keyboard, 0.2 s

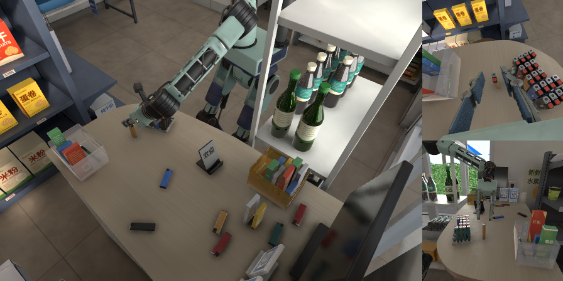R -294 753 719, -58 69 44, 58 -3 81, 40. Base. Camera 866, 0 77 63, 100 0 0

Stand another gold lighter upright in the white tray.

> a2 r14 w1 i2 q11 l10
